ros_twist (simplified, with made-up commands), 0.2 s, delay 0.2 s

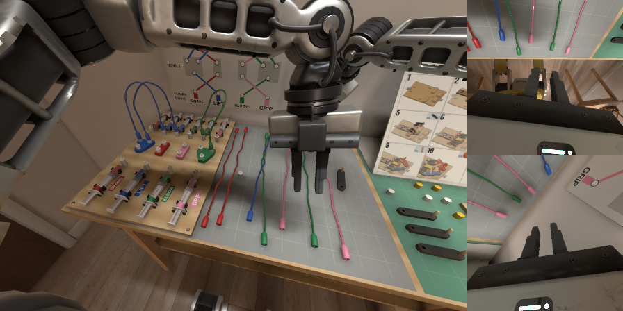R 653 -107 152, 59 14 -80, 40 81 43, 21. L 318 -65 152, -30 -21 -93, -7 -97 24, 21. Base. Head 13 43. Camera 121 18 379, 71 16 -68, 22 -98 0

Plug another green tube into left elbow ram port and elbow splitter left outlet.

right_twist: {linear: {x: 0.019, y: -0.013, z: -0.142}, angular: {x: -0.72, y: -0.04, z: 0.79}}
right_gripper: {position: 0.021}
left_twist: {linear: {x: -0.035, y: -0.062, z: -0.144}, angular: {x: 0.39, y: 0.46, z: 0.20}}
left_gripper: {position: 0.021}
cmd_vel: {linear: {x: 0.000, y: 0.000}, angular: {z: 0.00}}
head: {pan: 0.00, tilt: 0.00}
